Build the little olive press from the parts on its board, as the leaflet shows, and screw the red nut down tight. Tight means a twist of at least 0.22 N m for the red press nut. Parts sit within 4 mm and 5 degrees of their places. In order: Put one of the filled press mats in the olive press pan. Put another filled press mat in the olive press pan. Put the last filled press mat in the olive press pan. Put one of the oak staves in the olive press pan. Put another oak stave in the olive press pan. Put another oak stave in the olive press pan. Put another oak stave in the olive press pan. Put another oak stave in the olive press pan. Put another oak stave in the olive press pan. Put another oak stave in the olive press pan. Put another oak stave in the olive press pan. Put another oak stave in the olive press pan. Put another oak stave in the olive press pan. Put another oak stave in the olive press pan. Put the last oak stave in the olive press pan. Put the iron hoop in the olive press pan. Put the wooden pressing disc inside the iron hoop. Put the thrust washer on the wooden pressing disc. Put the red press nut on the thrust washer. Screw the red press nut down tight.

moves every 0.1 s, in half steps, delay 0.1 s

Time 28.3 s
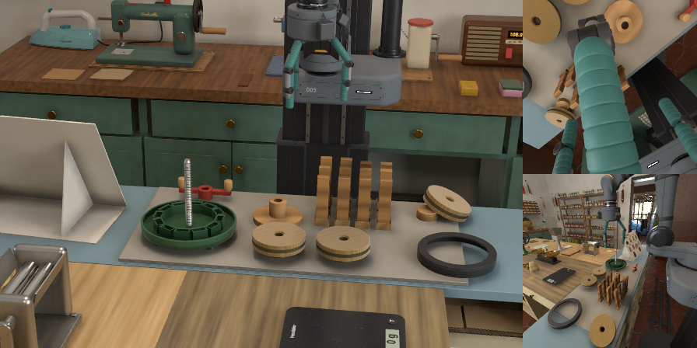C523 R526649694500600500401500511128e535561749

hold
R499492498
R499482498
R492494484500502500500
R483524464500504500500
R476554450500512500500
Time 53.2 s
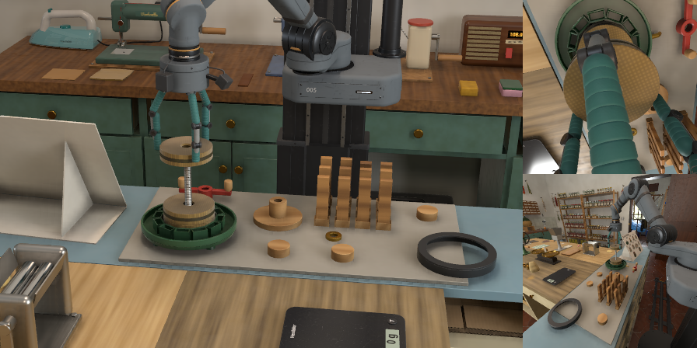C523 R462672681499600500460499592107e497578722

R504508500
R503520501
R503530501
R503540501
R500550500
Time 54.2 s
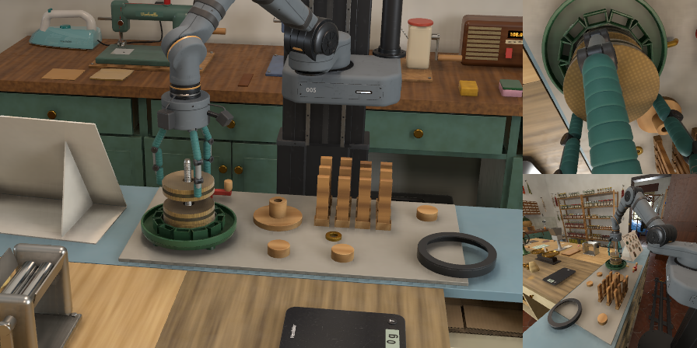C523 R462694680500600500460500592107e493586716

R501522502
R501508502
hold
hold
R500502500499500498514
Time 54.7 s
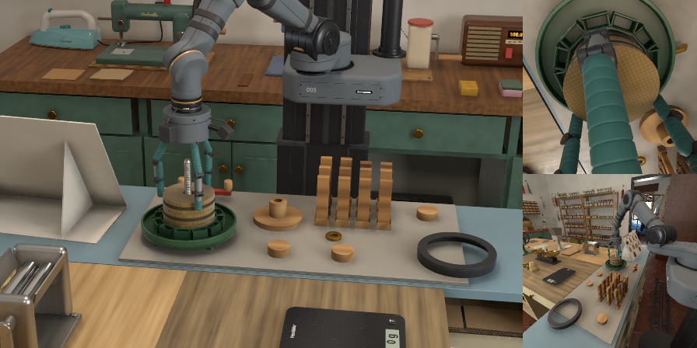C523 R462700680500600500460500592108e491589715

R500500500499500498513
hold
R500496500
R501484502
R505468504
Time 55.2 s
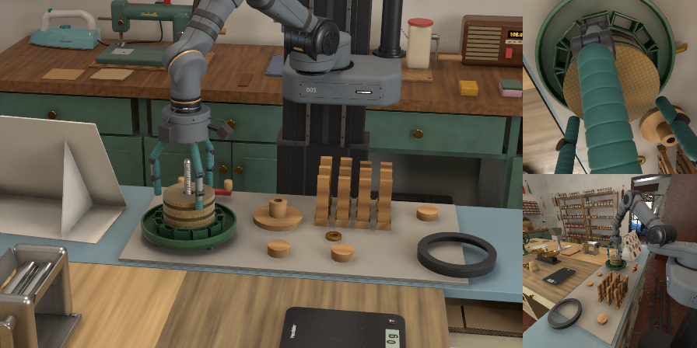C523 R462700681500600500460500592121e491589715

R524452519
R548444536500500500460
R573450543500500500460
R590460543502500499460
R599472533502500499460
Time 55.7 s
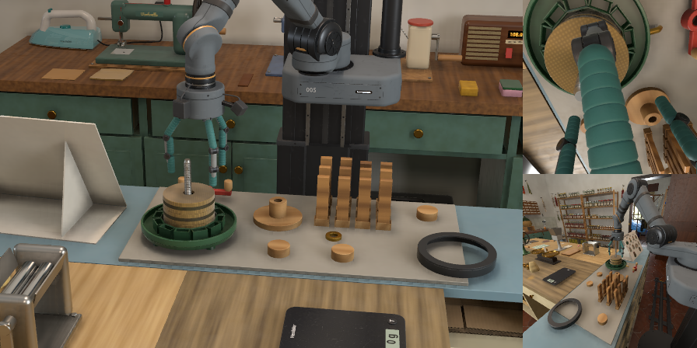C523 R472688687500600499460501592117e501577722

R607480523502500499460
R611484513504502498460
R613486508504502498460
R611490505502500499460
R610494503502500499460
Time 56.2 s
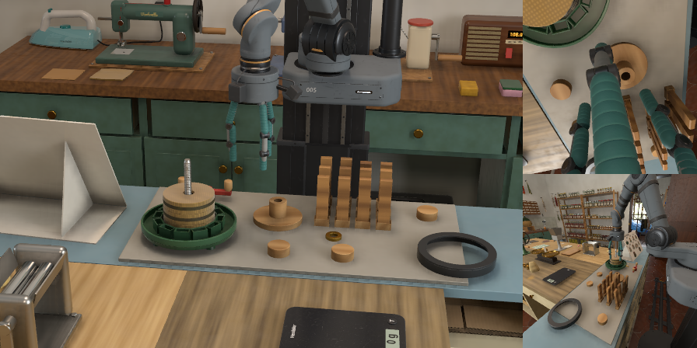C523 R501682693500600499461501592075e523568730

R610500503501500497466
R606508503501500497500
R587520502
R564530502
R535530502
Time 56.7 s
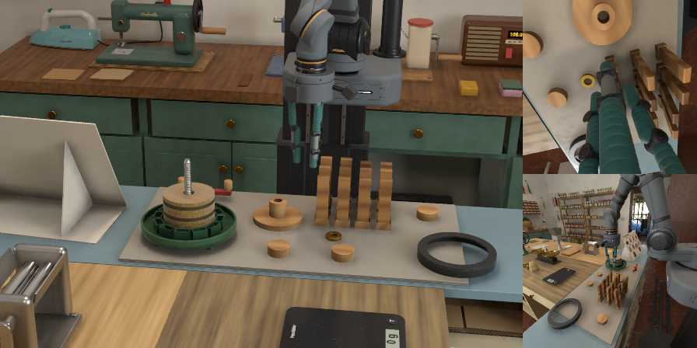C523 R529683694500600499461501592032e540566731

R512524501
R500512500
hold
R500500500
hold
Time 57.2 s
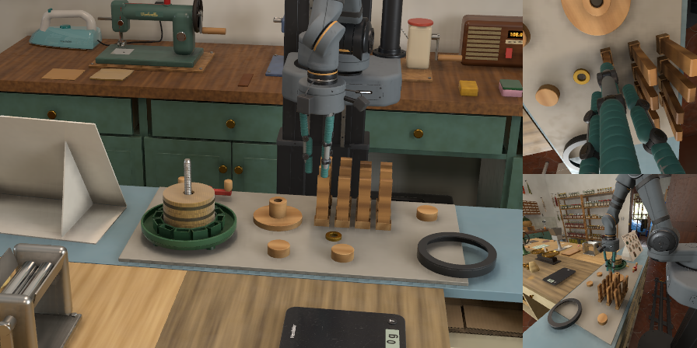C523 R533688694501600500461501592032e542568728

R500504500
R500514500501500502500
R500526500501500502477
R500532500
R498528501
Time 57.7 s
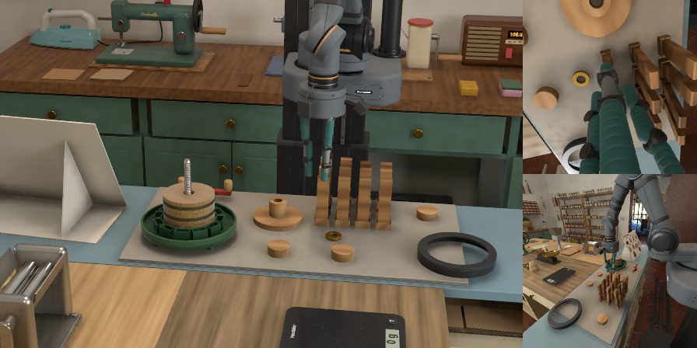C523 R533691694500600500461500592031e542569725

R498516501
R500504500
hold
hold
hold
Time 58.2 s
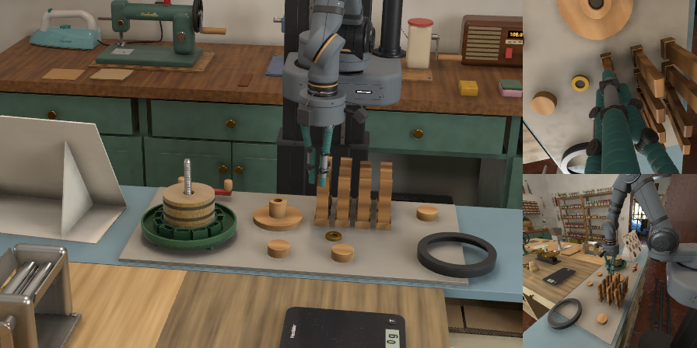C523 R533695695500600500461500592015e541571723

R500500500
R500486500
R496468497
R482450491500496500500
R465444485500492500500
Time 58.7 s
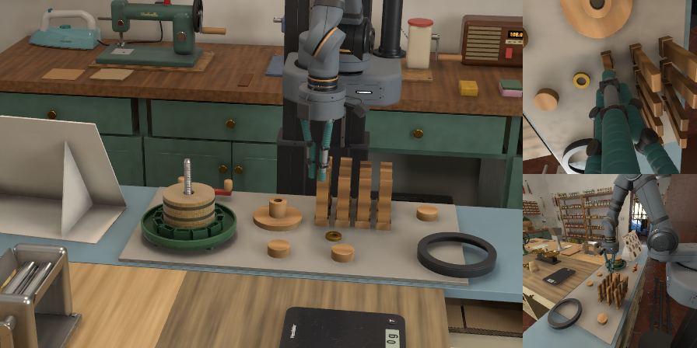C523 R533690694500600500460500592015e542569725

R447454476500480500500
R438468472502468499500
R437478470502464499500
R439484471500464500500
R440486473498462501500
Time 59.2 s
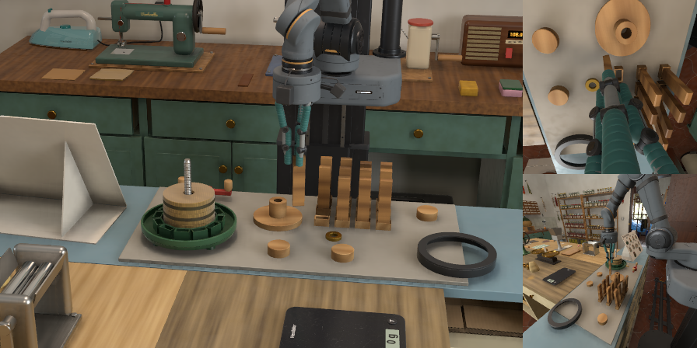C523 R518680687500600501439500579015e534567728

R441488475498462501500
R441490475498462501500
R440490473500462500500
R440492473500462500500
R440494473498462501500
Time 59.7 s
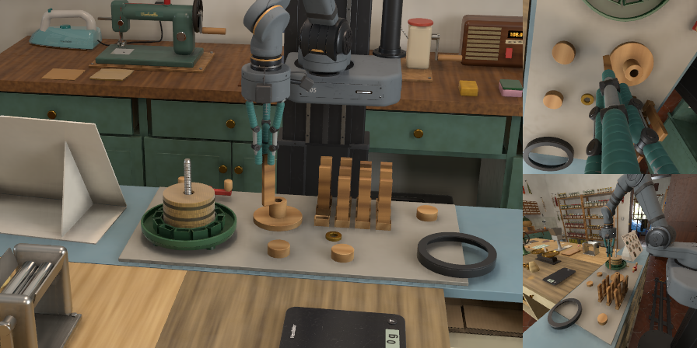C523 R502677680500600501415500552015e522570724

R439494474498462501500
R439496474500462500500
R435502471500464500500
R427508469498468501500
R430520471497480499500
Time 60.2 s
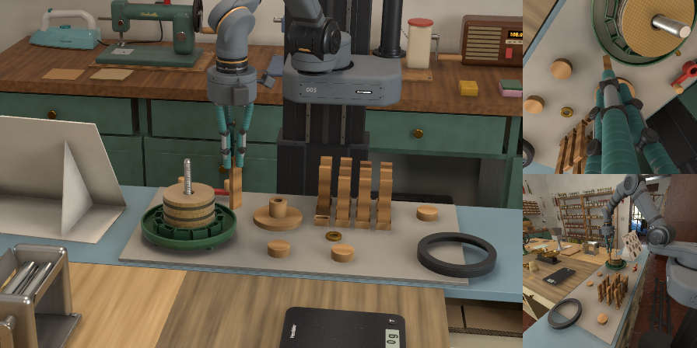C523 R486676673500600501403500522015e510576718

R443530478497490499500
R468530487
R491522496
R500512500
hold
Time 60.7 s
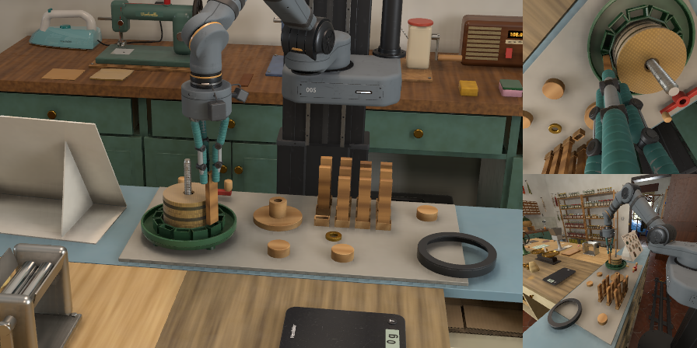C523 R474683668500600500401500512015e500583714

R500500500
hold
hold
R501502502501502502500
R500504504
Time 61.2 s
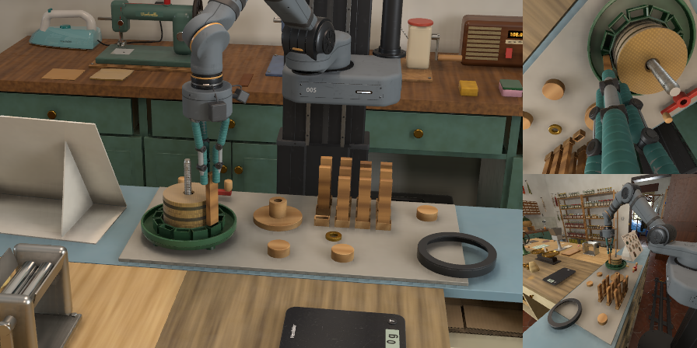C523 R474683668500600500401500512015e500583713

R499508503
R500510500
R500510500
R501510502
R501512502
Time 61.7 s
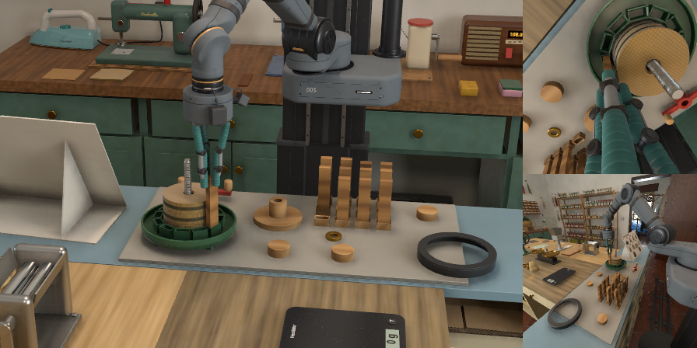C523 R474685669500600500401500513015e500584713

R500512500
R500510500
R500510500
R500510500
R500510500
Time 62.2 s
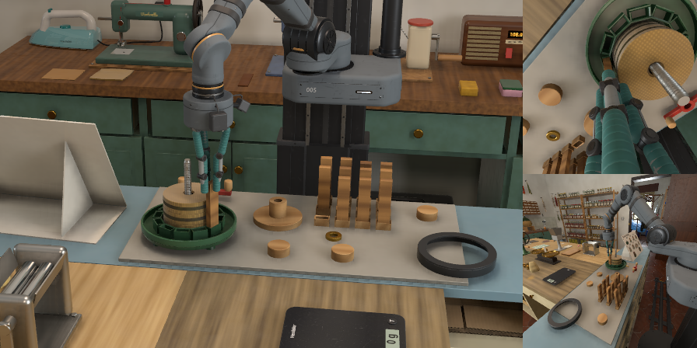C523 R474688669500600500401500513015e500585712

hold
hold
R500500500
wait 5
R500500500500500500514
R500498500500500500512
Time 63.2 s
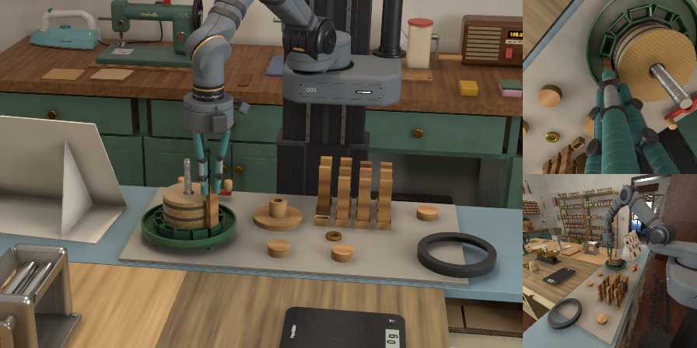C523 R474689669500600500401500513015e500585712

hold
R500496500
R500484500
R501470502
R511458508
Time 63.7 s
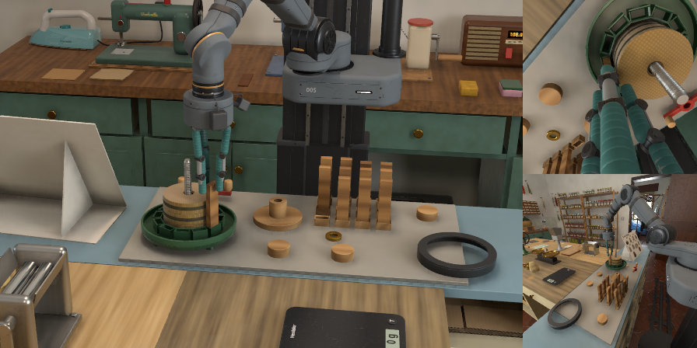C523 R474687669500600500401500513027e500584712

R526454515500504500500
R547462529500514500500
R563474541502524499505
R565484542502530499500
R561492538502534499500
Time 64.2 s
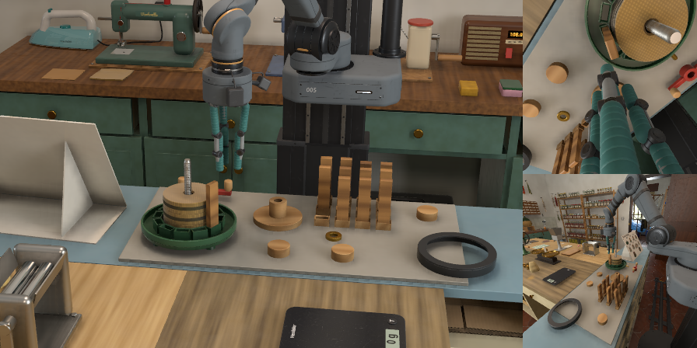C523 R486677676499600499403500526031e508575720

R558498537502536499500
R556500538502536499500
R556500538502536499500
R558502537502536499500
R558502537502536499500
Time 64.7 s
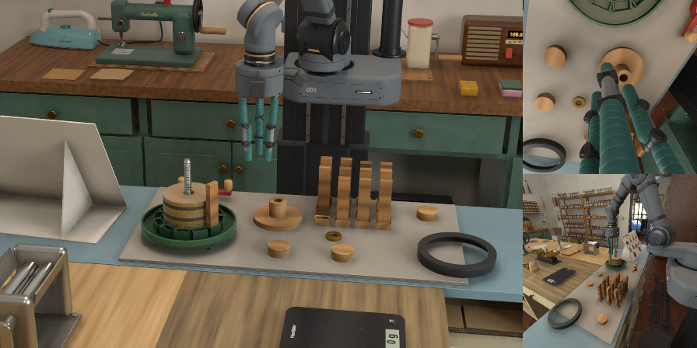C523 R501677687499600499418500557032e521568728

R555502536502534499500
R555504536501534497500
R558506537501536497500
R558506537502536499500
R559508539500534500500
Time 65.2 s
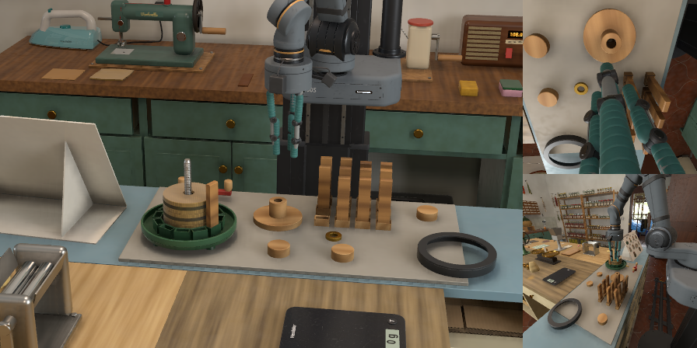C523 R517678697500600499441501581032e532564735

R564516541500530500500
R568524543502526499500
R558532537502514499500
R542538528e529508487
R519532515502500499500e519510481
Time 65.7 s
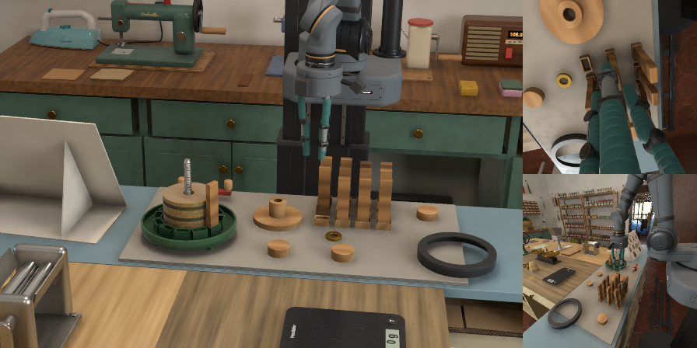C523 R533684707500600499460501592032e543563740

R507522505
R500512500
R498504501
hold
hold
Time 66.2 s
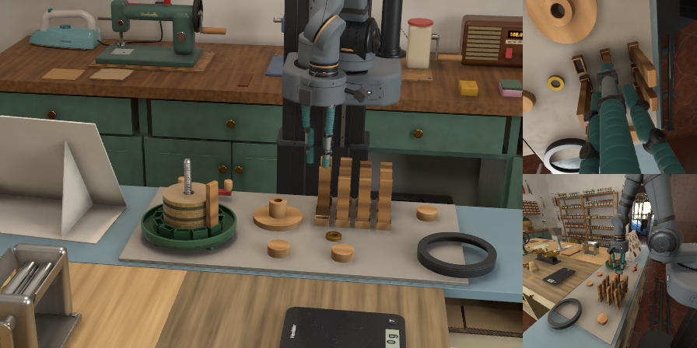C523 R535689709501600500460500592032e545565737

R502514499501502502500
R502528499499502503477e504514478
R500532500e504518478
R500526500e500516482
R500514500
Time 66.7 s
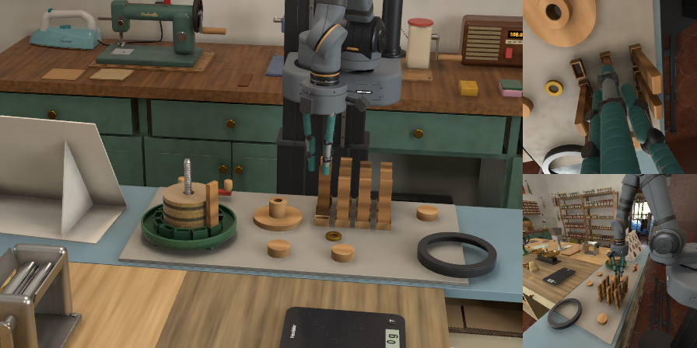C523 R535694709500600500461500592023e545567733

hold
hold
R500502500
hold
R500498500
R500486500
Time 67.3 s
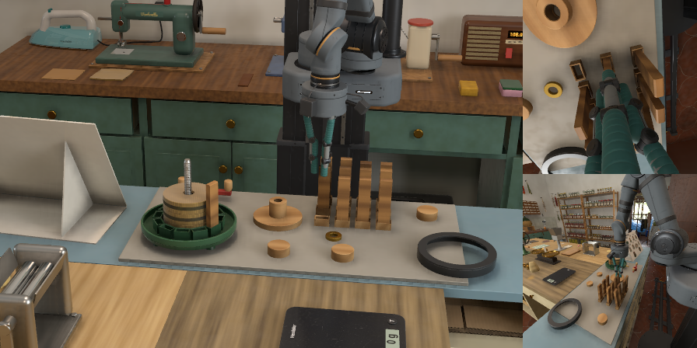C523 R535695709500600500461500592015e545568732

R499470498e518490529
R487452489e519488535
R473444476500498500500
R454448456502494499500
R438456438502488499500
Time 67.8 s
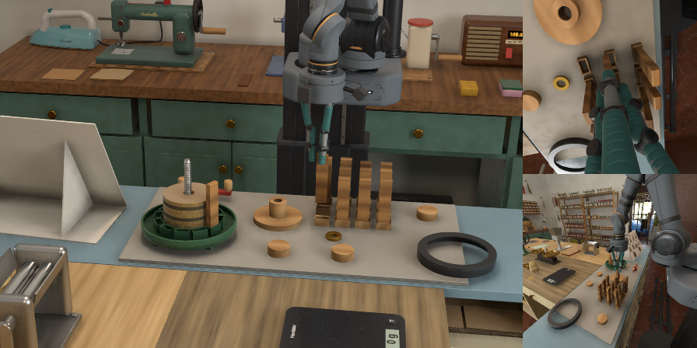C523 R533685706499600499460501592015e548566738

R427466430500482500500
R425474431500478500500
R422482430498478501500
R420486429498478501500
R419490432498476501500
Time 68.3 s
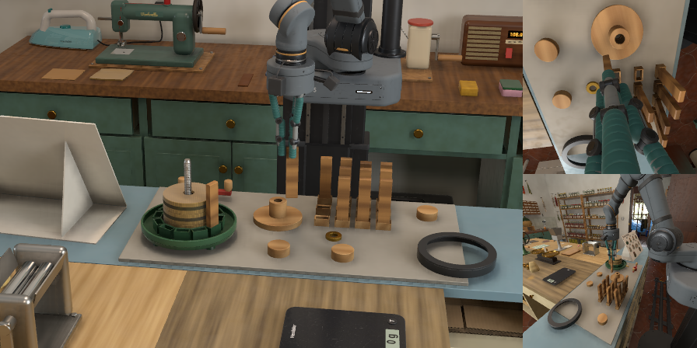C523 R514676688500600501446499584015e536568729

R418492435498476501500
R418492435497478499500
R416494436497478499500
R414498439498478501500
R410502446496478502500
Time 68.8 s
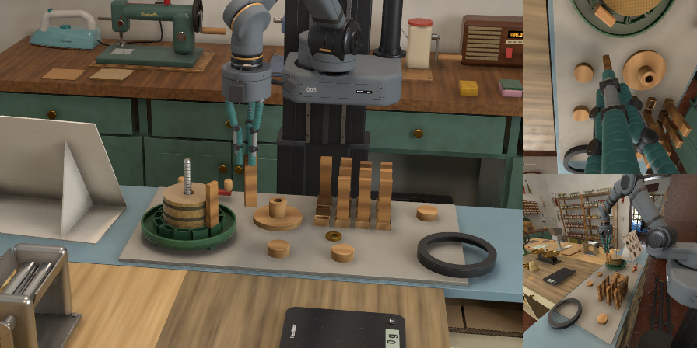C523 R494674672500600501430499572015e518578716

R411508461496484500500
R414516478496490500500
R431528503
R457536521
R483530518
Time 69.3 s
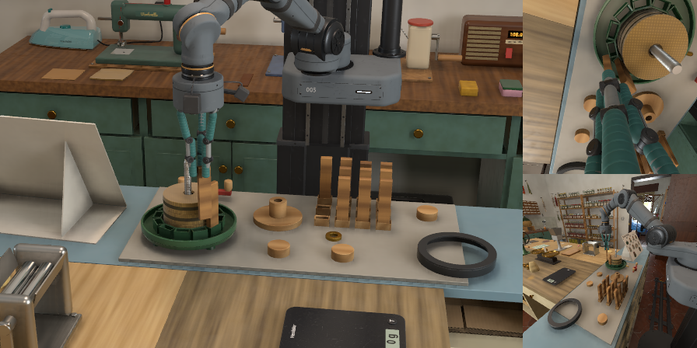C523 R470676661500600500420500560015e500589709

R497520506
R500512500
hold
hold
hold
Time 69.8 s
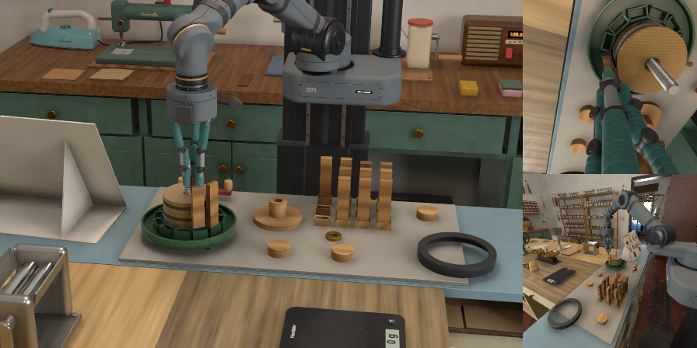C523 R466682664500600499420500560015e499590710

hold
R501502502502500499500
R501506502
R501508502
R503510501
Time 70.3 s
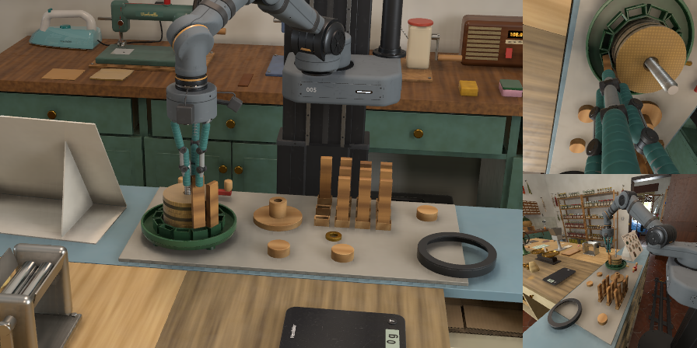C523 R467683664500600500420500560015e498591709

R502510499
R500512500
R500512500
R500512500
R500510500503500501500
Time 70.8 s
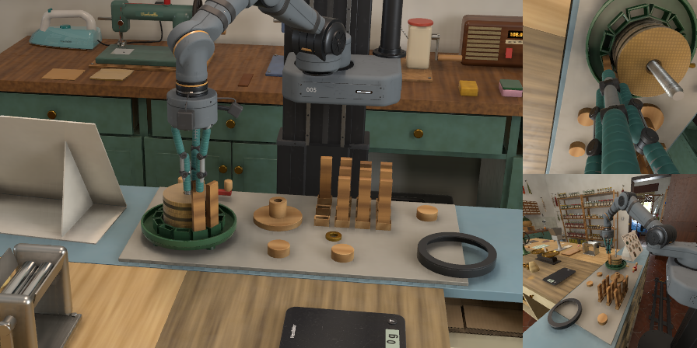C523 R467686664500600500420500560015e498592709

R500510500
R501512502
R499512503
hold
hold
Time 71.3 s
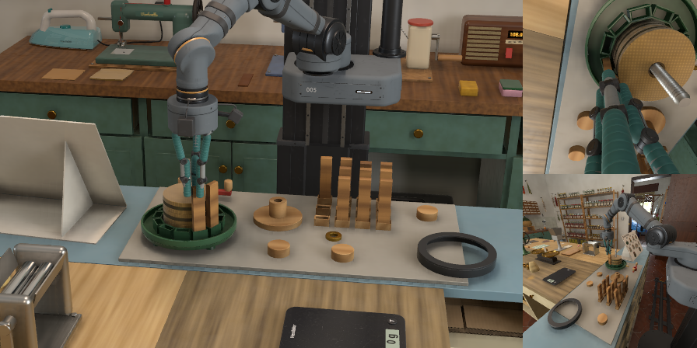C523 R467689664500600500420500561015e498593708

hold
R501498502500500500514
R501498502500500500512
hold
R500496500
R499484498
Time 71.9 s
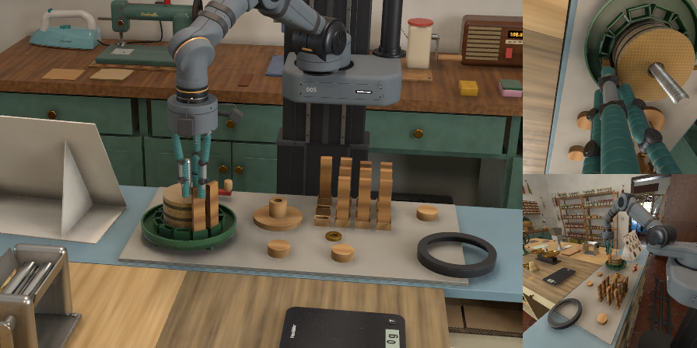C523 R467689664500600500420500561022e498593708

R503470501
R513458511
R528454523500502500500
R554460542500506500500
R574472558502512499505
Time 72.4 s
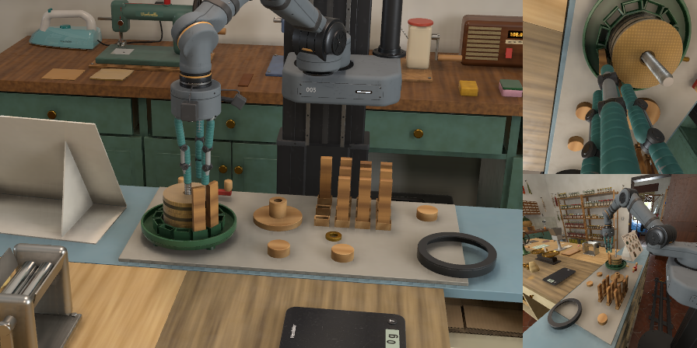C523 R469680667500600500421500561027e501587712

R583484567502516499500
R581492568502520499500
R582498570502524499500
R584502569502524499500
R584502569504522498500
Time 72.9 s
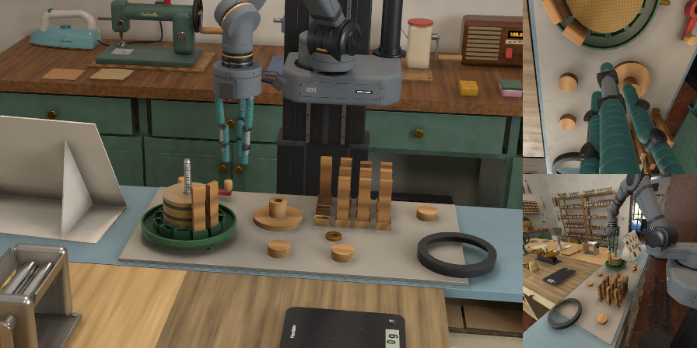C523 R491676684499600499432500573032e520572725

R584502569504522498500
R582504570502524499500
R582506570502524499500
R584508569502522499500
R583510567504520498500e567490546
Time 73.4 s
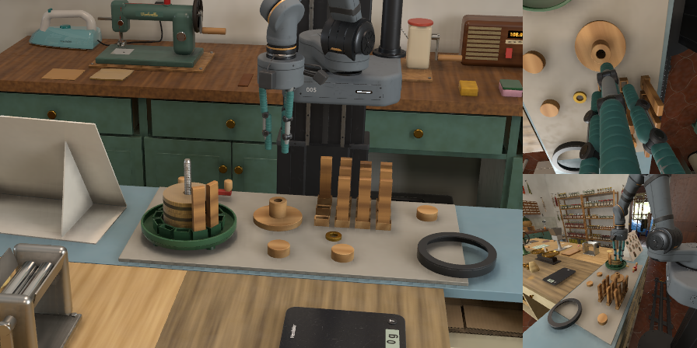C523 R513678703500600499449501586032e538564739

R580516566504516498500e565496542
R576522562502510499500e557500535
R558532551503506501500e540504520
R542536537503502501500e519510501
R521532518e505512493
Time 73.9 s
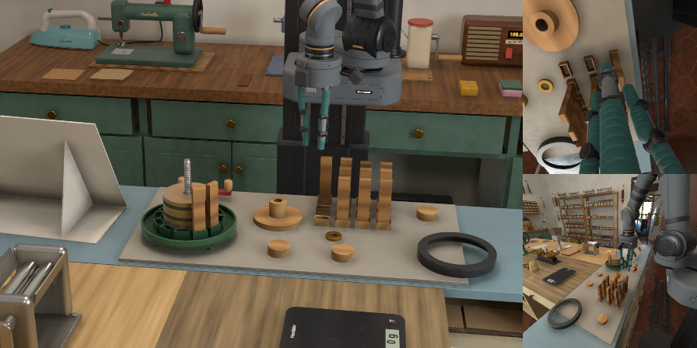C523 R534683720500600499461501592032e554563750

R506524506e496510488
R500512500
hold
hold
R500500500
